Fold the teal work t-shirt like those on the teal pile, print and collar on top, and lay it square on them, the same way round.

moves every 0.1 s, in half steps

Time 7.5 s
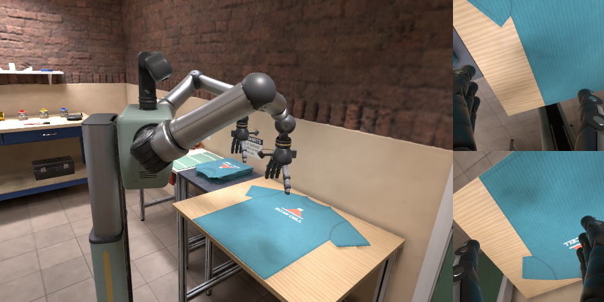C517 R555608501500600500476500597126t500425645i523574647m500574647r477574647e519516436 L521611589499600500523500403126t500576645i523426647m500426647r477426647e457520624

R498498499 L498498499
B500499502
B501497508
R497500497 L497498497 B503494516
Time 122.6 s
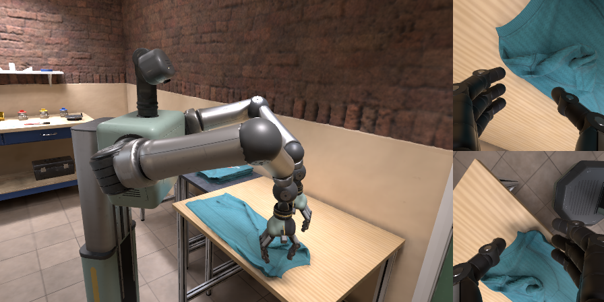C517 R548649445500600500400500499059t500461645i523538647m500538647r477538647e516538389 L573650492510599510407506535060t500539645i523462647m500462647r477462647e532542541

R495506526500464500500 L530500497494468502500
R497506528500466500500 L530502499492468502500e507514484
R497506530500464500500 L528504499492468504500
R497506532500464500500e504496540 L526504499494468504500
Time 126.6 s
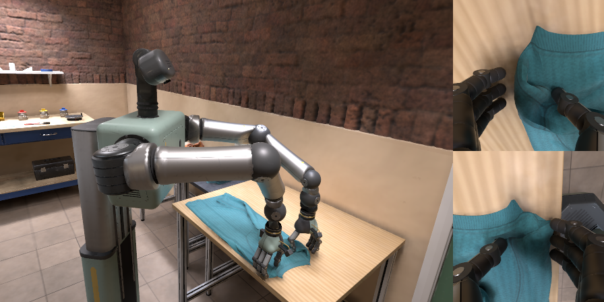C517 R546678464500600500421500439055t500463645i523536647m500536647r477536647e521557411 L584678491499600500402499478059t500539645i523463647m500463647r477463647e535571535

R498502498 L496500500
L496502500
R496502498 L498504498
R496504500 L498504498
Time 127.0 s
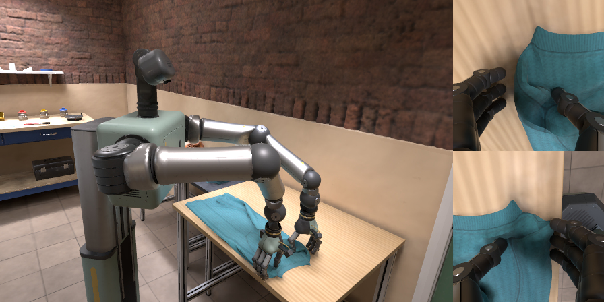C517 R546679464500600500421500439055t500463645i523536647m500536647r477536647e521558411 L584679491499600500402499478059t500539645i523463647m500463647r477463647e535571534

R498504498 L496504500
R498502498 L496502500
R498502498 L498502500
L498504500
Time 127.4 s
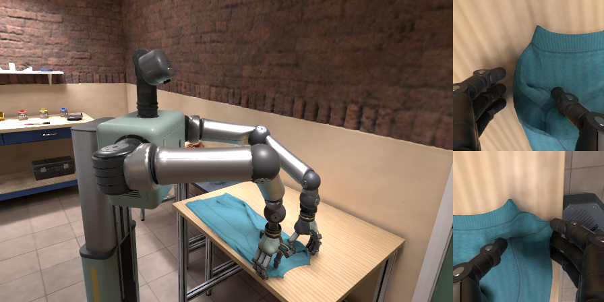C517 R546679464500600500421500439055t500463645i523536647m500536647r477536647e521558411 L584680491499600500402499478059t500539645i523463647m500463647r477463647e535572534

R498502498 L496504498
L496504498
hold
R498504500
Lt500500501
Rt500501500 Lt500499501
R498502498t500507499i500496499m500496499r500496499 Lt500494500i500503500m500503500r500503500
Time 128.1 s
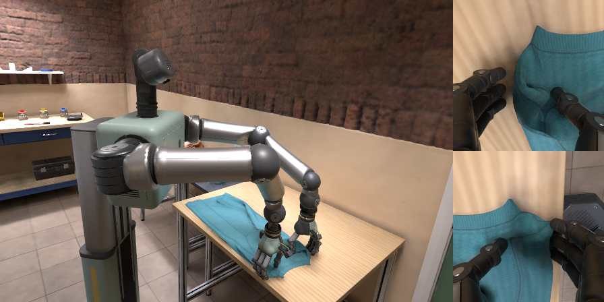C517 R546680464501600501421501439055t500463645i523536647m500536647r477536647e521558411 L584680491499600500402499478058t500539645i523463647m500463647r477463647e535572534

Rt500514498i500492499m500492499r500492499 L496502500t500488498i500506499m500506499r500506499
R498502500t500517497i500491499m500491499r500491499 Lt500482496i500510498m500510498r500510498
Rt500516497i500491499m500491499r500491499 Lt500486497i500508499m500508499r500508499
R498502498t500510498 Lt500504501i500499501m500499501r500499501
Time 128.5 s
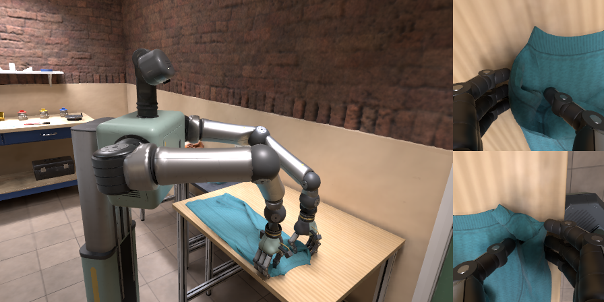C517 R546680464500600501421501439034t500476643i523527646m500527646r477527646e521559412 L583680491499600500402499478039t500527643i523471645m500471645r477471645e535572534

R498502498t500505500i500496500m500496500r500496500 L496500500t500509502
Rt500501501 Lt500511503i500495501m500495501
R496502498t500499502 Lt500509502i500496500m500496500
L498504500i500498500m500498500
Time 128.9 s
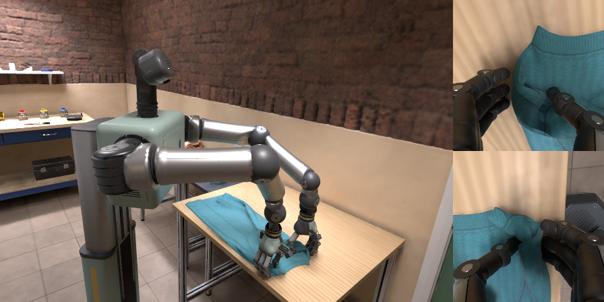C517 R546680464500600501421501439027t500479643i523524646m500524646r477524646e521559412 L583680491499600500402499478050t500534645i523467646m500467647r477468647e535572534

Rt500498501 L496504498t500499500i500501500m500502500r500502500
R498504498t500495501i500503501m500503501r500503501 L494504498t500492499i500505500m500505500r500504500
Rt500491501i500506501m500506501r500505501 Lt500498500i500502500m500502500r500501500
R498502500t500490502i500506501m500506501r500506501 Lt500494499i500503499m500503499r500504499
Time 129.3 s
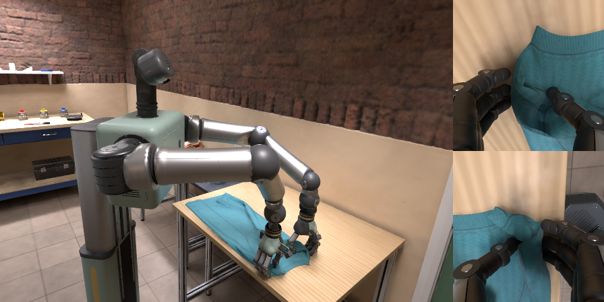C517 R546680464500600501421501439031t500477643i523525646m500525646r477525646e521559412 L583680491499600500402499478045t500532644i523469646m500469647r477470647e535572534

Rt500490502i500506501m500505501r500506501 L498502500t500501501i500499500m500499500r500499500
Rt500491501i500505500m500504500r500505500 Li500499500m500499500
Rt500491501i500504500m500504500r500504500
Rt500492501r500503500 L498504500
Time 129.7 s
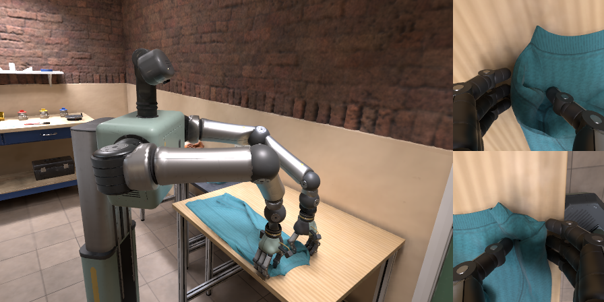C517 R546680464500600500421500439043t500470644i523531647m500530647r477531647e521559412 L583680491499600500402499478046t500532645i523469646m500469646r477470647e535572534

R500502498t500501501i500498500m500498500r500498500 Lt500499500r500501500
Rt500510498i500494499m500493499r500494499 L496502500t500495499i500502500m500502500r500503499
R500502500t500517496i500490498m500490498r500490498 Lt500499500i500501500m500501500r500501500
Rt500517495i500491498m500491498r500491498 Lt500497500i500501500m500502500r500502500
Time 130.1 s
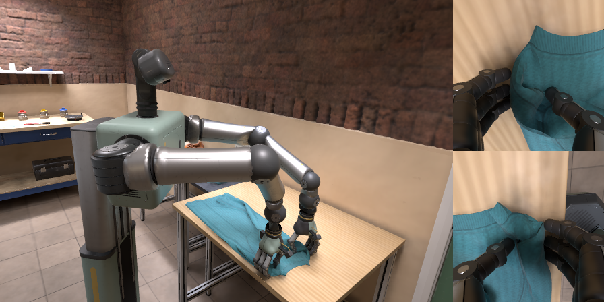C517 R546680464500600501421501439033t500475643i523526646m500526646r477526646e521559412 L583680491499600500402499478044t500531644i523470646m500470646r477471646e535572534

R498502500t500513497i500492499m500492499r500492499 L498502500t500492499i500504500m500504500r500504500
R500500498t500506499 L496502500t500485497i500507499m500507499r500508499
R500500498t500501502i500498501m500498501r500498501 Lt500482495i500509498m500509498r500509498
R498502498t500498502 Lt500485496i500508498m500508498r500508498
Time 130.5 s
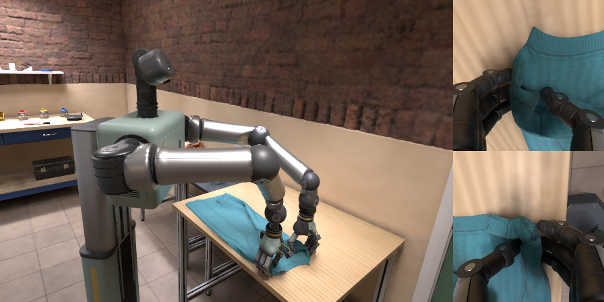C517 R547680465500600500421500439017t500484641i523519645m500519645r477519645e521559412 L583680491499600500402499478028t500522643i523476645m500476646r477477646e535572534

R498502500t500498502 L500502500t500493499i500505500m500505500r500504500
Rt500497502 Lt500500502i500502501m500502501
Rt500497502 L498500498t500503502
Rt500496502i500501501m500501501r500501501 L496502498t500503502
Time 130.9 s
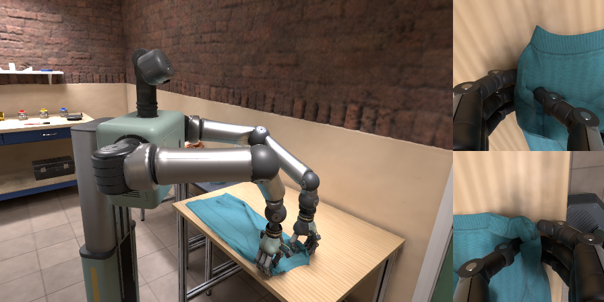C517 R547680465500600500421500439018t500484643i523520646m500519646r477519646e521559412 L583680491500600500402500478018t500516642i523480645m500481646r477481646e535572534

L496504500t500503502i500500501
Lt500504502
Rt500496502 Lt500505502i500499501m500499501r500500501
R498504500t500494502i500502501m500503501r500503501 L496504498t500507502i500497501m500497501r500497501
R498502500t500492502i500504501m500505501r500504501 L494504498t500510503i500495501m500495501r500495501
Rt500491501i500505500r500505500 Lt500510503i500494501m500494501r500494501
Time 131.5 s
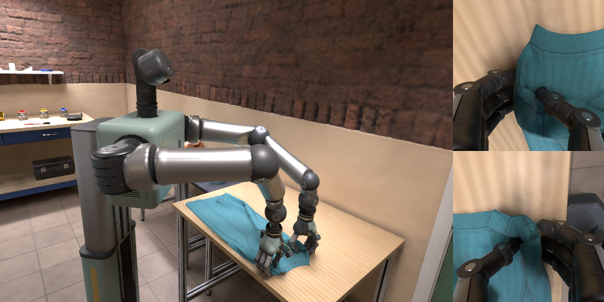C517 R547680465500600500421500439023t500481644i523521647m500522647r477521647e521559412 L583680490500600500402500478023t500519643i523478646m500478646r477479646e535572535

Rt500491501i500505500m500505500 L496502500t500511502r500494500
Rt500491501i500504500r500504500 L496504500500500500500t500511502i500495500m500496500
Rt500492502i500501500m500504500r500501500 L496504500t500511502i500498500m500498500r500499500
Rt500492502 Lt500510502
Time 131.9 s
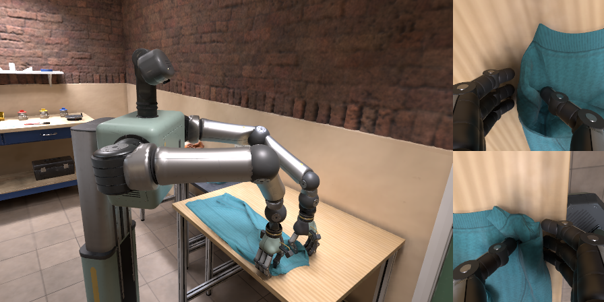C517 R547680465500600500421500439032t500475644i523525646m500525646r477525646e521559412 L583680490500600500402500478034t500525644i523474647m500474647r477474647e535572535

Rt500497501m500501500 L494504500t500503501m500501500
R500502500t500504499i500497499m500496499r500497499 L494504500t500496499i500503499m500503499r500502499
Rt500511497i500494498m500492498r500494498 L494504500t500500501i500501500m500502500r500502500
Rt500515495i500491498m500490498r500492498 Lt500499500i500501500
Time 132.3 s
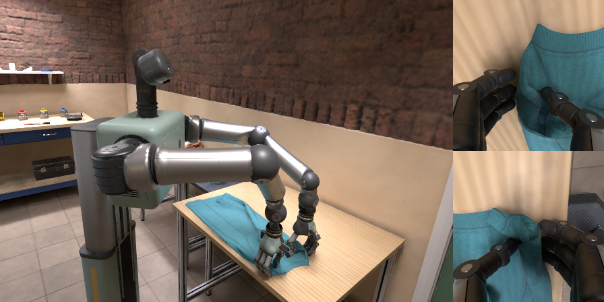C517 R547680465500600500421501439023t500480643i523521645m500521645r477521645e521559412 L582680490499600500402499478032t500525644i523475646m500476646r477476646e535572535

Rt500514496r500493499 Lt500493498i500504499m500504499r500504499
R498502500t500508498i500495499m500495499 L496502500t500501501i500500501m500501500r500501500
Rt500502501i500498500m500498500 Lt500495499i500503499m500503499r500503499
Rt500498502i500499501m500499501r500499501 Lt500503502i500500501m500499501r500499501
R498502498t500496502i500500501m500500501r500500501
Rt500496502i500501501 L498504500t500504503
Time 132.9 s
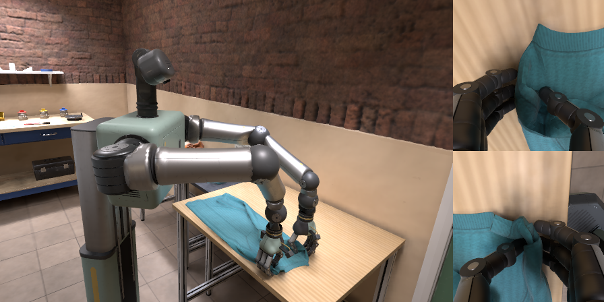C517 R547680465500600500421500439011t500487642i523516645m500516645r477516645e521559413 L582680490500600500402499478029t500523644i523477647m500477647r477477647e535572535

Rt500496502m500501501r500501501 Lt500505502r500499500
Rt500496502 L496504500
Rt500496502i500502501r500502501 Lt500501501i500502500m500502500r500501500
R500504500t500494502i500503501m500503501r500503501 L494504500
Rt500492502i500504501m500504501r500504501
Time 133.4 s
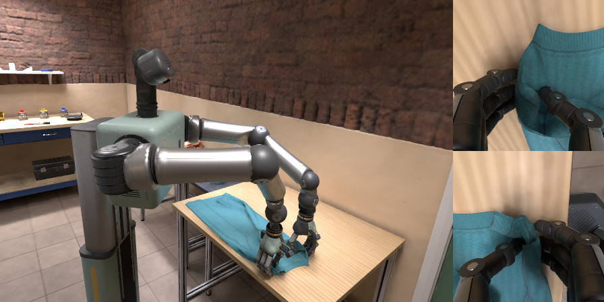C517 R547680465500600500421500439015t500485643i523517646m500517646r477517646e521559413 L582680490499600500402499478027t500522644i523478647m500478647r477478647e535572535

Rt500492502i500504501m500504501r500504501 Lt500502501r500501500
R498504498t500492502i500504501m500505501r500504501
Rt500492503i500504501r500504501 Lt500503502
R498502500t500498501i500501500m500500501r500501500 Lt500501501i500501500m500501500r500501500
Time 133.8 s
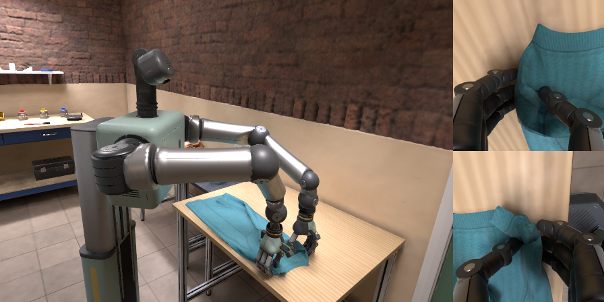C517 R547680465500600500421500439022t500481643i523520646m500520646r477520646e521559413 L582680490499600500402499478026t500522645i523479647m500479647r477478647e535572535

Rt500504500i500497500m500497500r500497500 L494502500t500496499i500504499m500503499r500503499
Rt500510497i500493498m500493498r500493498 L494504500t500490496i500507498m500507498r500506498
Rt500513496i500492498m500491498r500492498 Lt500488496i500508498m500508498r500507498
Rt500513496i500493498m500492498r500492498 Lt500487495i500507498m500508498r500507498
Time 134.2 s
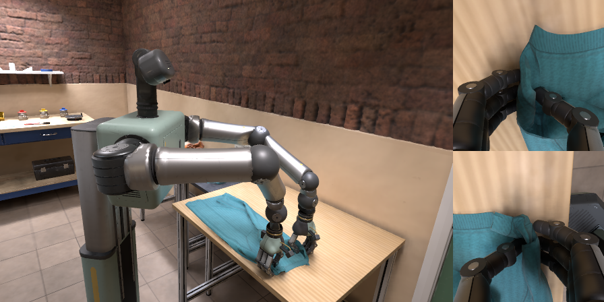C517 R547680465500600500421500439008t500489642i523514645m500514645r477514645e521559413 L582681490499600500402499478011t500513642i523485645m500485645r477484645e535572535

R500500500t500508497i500495499r500495499 L496500500t500489496i500506498m500506498r500506498
R500502500t500503500i500497500m500496500r500497500 Lt500494498i500504499m500504499r500504499
Rt500500501i500499501m500498500r500500501 L496500498t500499501i500501501m500501501r500501501
Rt500498502i500500501r500501501 L498502498t500503502i500499501m500500501
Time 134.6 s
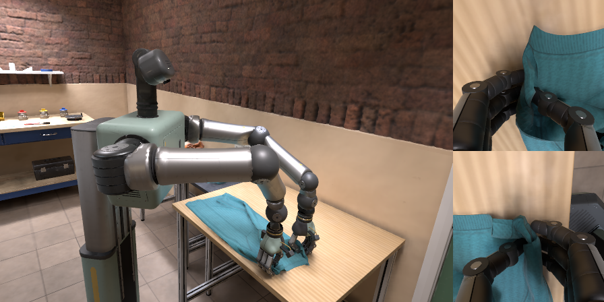C517 R547680465500600500421500439006t500489642i523512645m500513645r477512645e521559413 L582681490500600500402500478003t500509641i523489645m500488645r477488644e535573536

L498504500t500504502i500498501m500499501r500498501
Rt500498502i500501501m500499501 Lt500504502i500498501r500499501
Rt500497502r500501501 Lt500504502r500498501
Rm500500501 Li500498501m500498501
Rt500496501i500502500m500501500r500501500 Lt500505502i500497501m500497501r500498501
R500504500t500500501i500498500m500498500r500498500 L496504498t500503504i500500502m500500502r500500502
Rt500501501i500496500m500496500r500496500 L494504498t500502504i500501502m500501502r500502502
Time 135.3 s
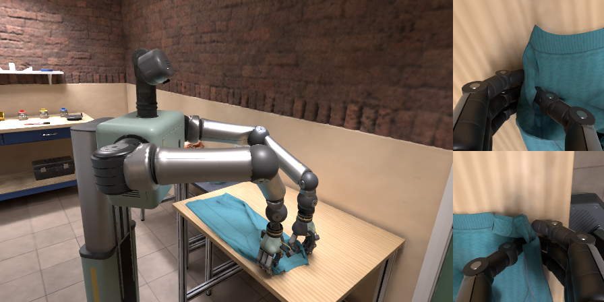C517 R547680465500600500421500439007t500488643i523513646m500513646r477513646e521559413 L582681490500600500402500478006t500511642i523488645m500488645r477487645e535573535

R500504500t500501502 Lt500501503i500502501m500502501
R500504500t500502501i500496500m500495500r500496500 Lt500499502i500504500m500504500r500505500
R500504500t500502501i500495500m500495500r500495500 L494506500t500498501i500505500m500505500r500506500
R500502500t500498501i500495500m500494500r500495500 L496504500t500497501i500505500m500505500r500506500
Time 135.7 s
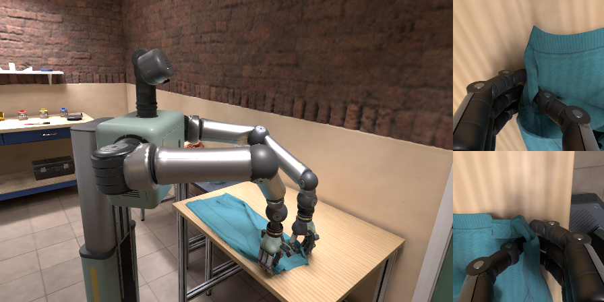C517 R548680465500600500421500439005t500489644i523510647m500512647r477510647e521559413 L581680490500600500402500478003t500509644i523491647m500489647r477491647e535572536

Ri500494500m500493500r500494500 Lt500497501i500505500m500506500r500506500
Ri500493499m500492499r500493499 Lt500501500i500505500m500505499r500506499
Ri500492499m500492499r500493499 Li500505500m500502499r500506500
Ri500493499m500491499r500493499 L496504500t500496499i500502499m500506498r500502499
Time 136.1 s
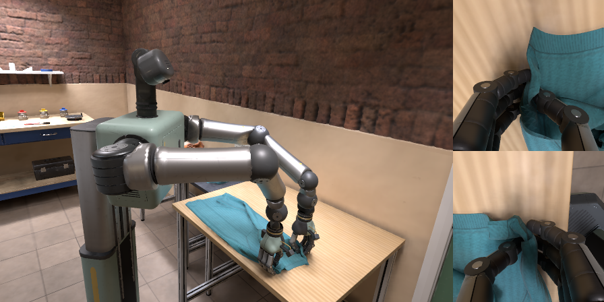C517 R547679465500600500421500439005t500486645i523506648m500509648r477506648e521559413 L582680490500600500402500478002t500510645i523496647m500490648r477497647e535572536

R500502500 Lt500489496i500504498m500509497r500504498
Rt500508497i500494497m500493497r500495497 Lt500484492i500506496m500512495r500507495
Rt500515494i500491496m500490495r500492496 Lt500483491i500506496m500513494r500508495
Rt500521491i500488494m500488494r500489495 Lr500507497
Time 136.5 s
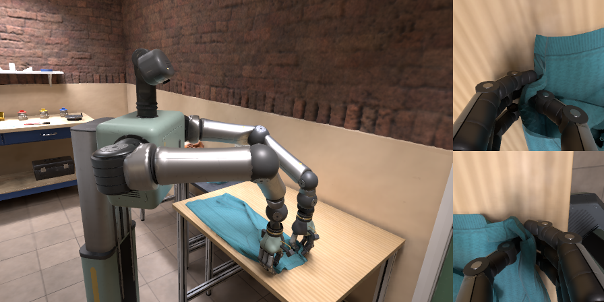C517 R548679465500600500421500439004t500486645i523504648m500507648r477504647e521559413 L581680490500600500402500478001t500507644i523502644m500489648r477500645e535572536

R500502500r500489495 Li500502499r500505498
Rm500487494 Lm500514495
R502502500i500490495 L496504498
hold
L494504498
R500502500
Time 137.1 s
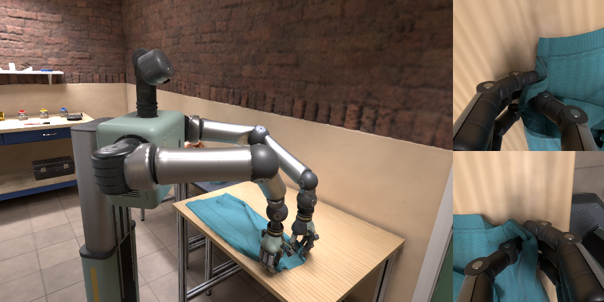C517 R548679466500600500421500439004t500487645i523503647m500508648r477504647e521559413 L581680490500600500402500478000t500507644i523503643m500489648r477501645e535572536

hold
R500504500
L496502500
R500502500
L496504500
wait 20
R498494500498500496500 L496496500498500498500
R498484502498500490500e500496494 L494486502494500494500
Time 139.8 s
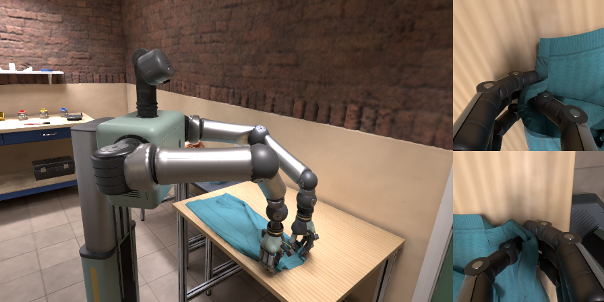C517 R548679466501600500421500439003t500487645i523503647m500508648r477504647e521559414 L581680490501600499402500478000t500506644i523503643m500488648r477501645e534572537

R496472506497500484500e500494492 L494472504488498490500
R492464506495498480500e500488496 L494462506487498485500
R492464508493498478500e498486502 L492462508485500483500
R492468508495498478500e500498506 L492466510485500481500
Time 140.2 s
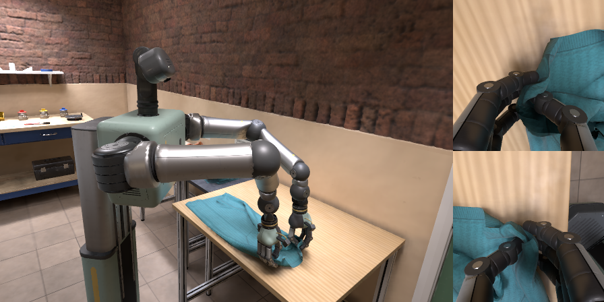C517 R548672467515599496422509438003t500487645i523502647m500508648r477504647e521556412 L580673491511599490403508477000t500506644i523503643m500488648r477501644e531568551

R490472512495498478500e500498512 L491470514485498483500
R493474514497496476500e497484522 L493470514485498483500
R489482518497496476500e495488530 L487480518485500483500t500486493
R489480518497496476500e497496532 L489478518485500483500
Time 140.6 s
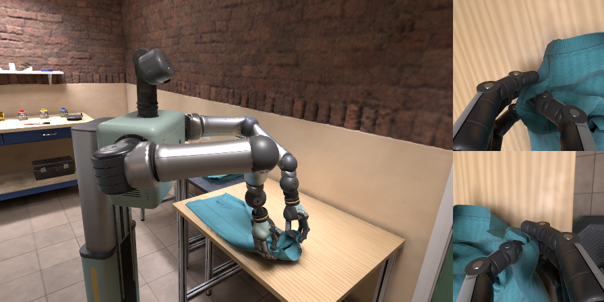C517 R546667470532595494426521436003t500487645i523500646m500508648r477502647e520553416 L579667495524595479405518475000t500506644i523503643m500488648r477502644e524567567

R487482520495496476500e497506530 L489482520487498485500
R487484520495496476500e497516530 L489484520487498483500
R485488519497494478500e497520534 L485488521485498483500
R487488522497492478500e492504542 L487486522485498483500
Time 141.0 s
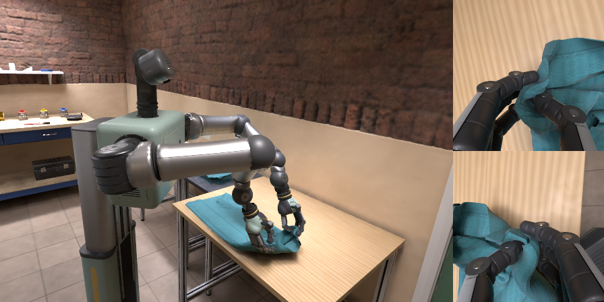C517 R544663475548587493433531432003t500487645i523499645m500509648r477502646e520555423 L577664499535589470408527471000t500505644i523503643m500488648r477502644e515568580

R485490523495492476500e488504554 L485490523485498483500
R487490522495494476500e486508557 L485492523485498483500
R487494518497496482500e486506547 L487492522489498486500
R492496512498496488500e491506532 L491494514492498490500
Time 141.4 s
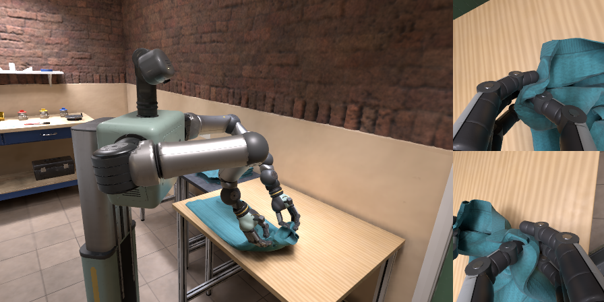C517 R542662480562579493442539428003t500488645i523498645m500509648r477501646e517556434 L575662505546580462412534466000t500505644i523503643m500487648r477502644e505570590

R496496504498498492500 L496498506
L498498498498500498500
R498500498
hold
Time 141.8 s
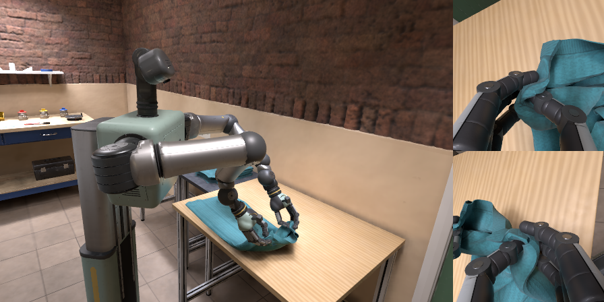C517 R542661481564576493444540427003t500488645i523498645m500509648r477501646e516556437 L575662505548578460413536465000t500505644i523503643m500487649r477502644e503571592

hold
hold
hold
R498498496
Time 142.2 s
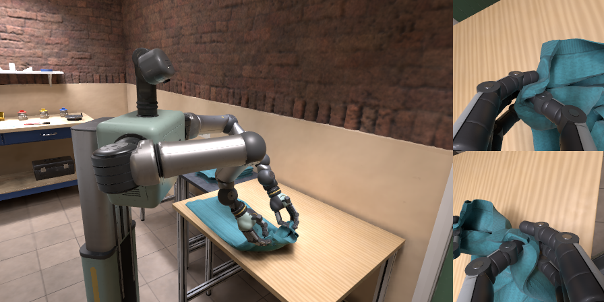C517 R542661481564576493444540427003t500488645i523498645m500509648r477501646e516556437 L575662505548578460413535465000t500505644i523503643m500487649r477502644e503571592

R500498496 L500498496 B499501500
R502498494 L502498494 B498502500
R502498492 L502498494 B497503500
R502498492 L502498492 B497503500
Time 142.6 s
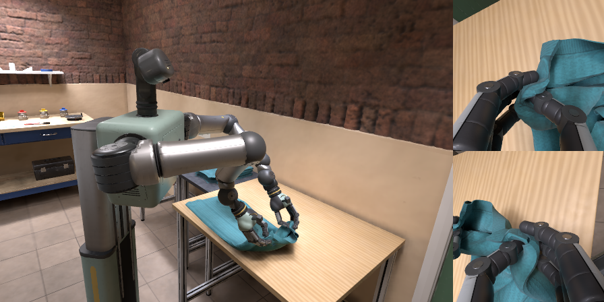C517 R542661481564576493444540427003t500488645i523498645m500509648r477501646e516556437 L575662505548578460413535465000t500505644i523503643m500487649r477502644e503571592

R504498490 L504498490 B496504500
R506498488 L506498488 B495505500
R507498486 L509496486 B494505499
R507498486 L509496486 B494506499
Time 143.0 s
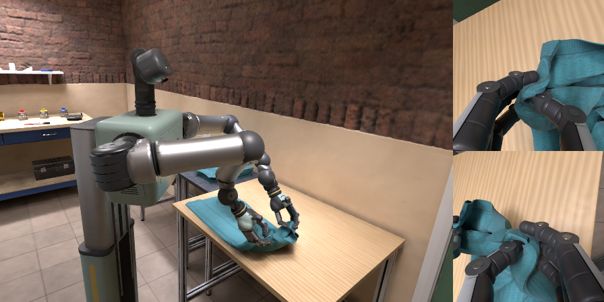C517 R542661481564576493444540427003t500488645i523498645m500509648r477501646e514556436 L575662505548578460413535465000t500505644i523503643m500487649r477503644e503571592

R509498484 L509498484 B493506500
R511498482 L511498482 B492507500
R511498482 L511498482 B492508500
R513498480 L513498480 B492508500
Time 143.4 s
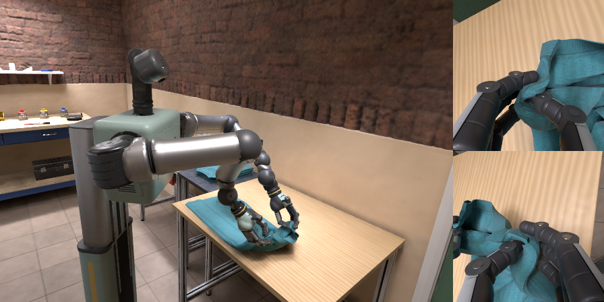C517 R542661481564576493444540427003t500488645i523498645m500509648r477501646e513555436 L575662505548578460413535465000t500505644i523503643m500487649r477503644e504572593

R513500480 L513498480 B491508500
R513500478502498500500 L515498479 B490509500
R513498476 L515496479 B490510499
R515498477 L515496479 B490510499
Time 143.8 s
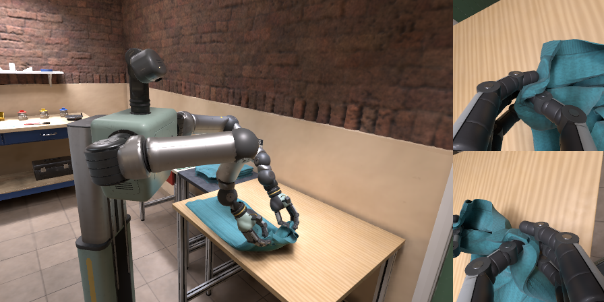C517 R542662481564576494445541427003t500488645i523498645m500509648r477501646e510554435 L575662505548578460413535465000t500505644i523503643m500487649r477503644e504573593

R517498475 L517498477 B489510500
R517498475 L517498475 B488511500
R517496475 L517496475e523498471 B488511499
R517496477 L517496475e523496471 B488511499
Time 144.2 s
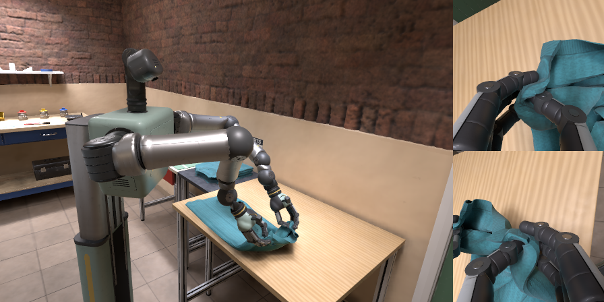C517 R542661481564576494445541427003t500488645i523498645m500509648r477501646e506552435 L575661505548578460413535465000t500505644i523503643m500487649r477503644e504573593

R519498473 L519498473 B488512500
R519500473 L519498473 B488512500
R519498475 L519498475 B488511500
R517498473 L519498475 B488512500
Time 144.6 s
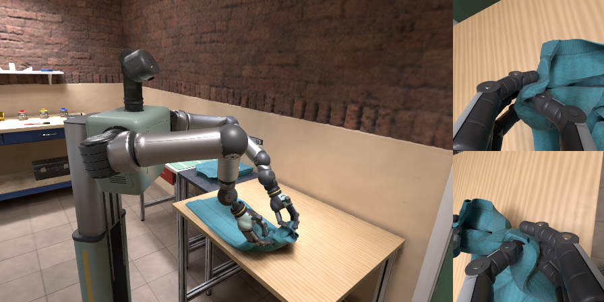C517 R542661481564576494445541427003t500488645i523498645m500509648r477501646e502551435 L575662505548578460413535465000t500505644i523503643m500487649r477503644e503573593

R517498471 L519498473 B487512499
R517498473 L519496473 B487512499
R519498475 L517496473 B488511500
R519498473 L519496473 B488512500
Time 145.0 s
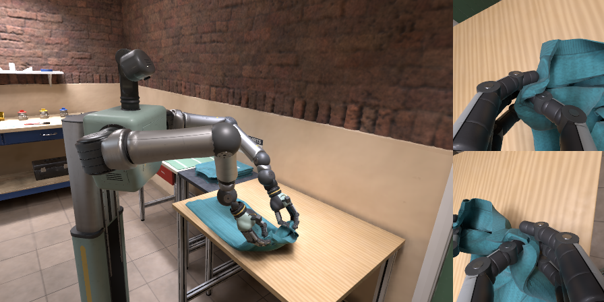C517 R542661481564576494445541427003t500488645i523498645m500509648r477501646e497550435 L575661505548578460413535466000t500505644i523503643m500487649r477503644e502574593

R519498475 L519500475 B488512499
R517498475 L517498477 B488511499
R517498475 L517496477e515496468 B488511500
R515498474 L517496475 B489511500
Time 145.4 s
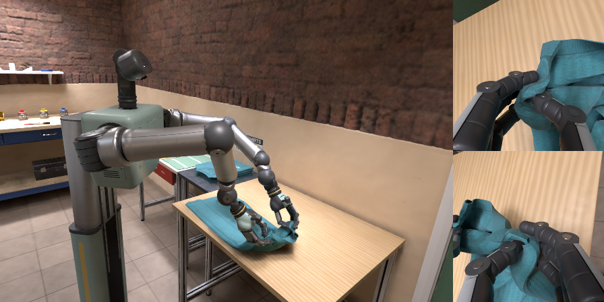C517 R542661481564576493444541428003t500488645i523498645m500509648r477501646e493549435 L575662505548578460413535466000t500505644i523503643m500487649r477503644e501574592

R515498474 L517496477 B489510499
R517498477 L515500476 B489510499
R515498476 L515498476 B490510500
R513498480 L513496480 B491509500
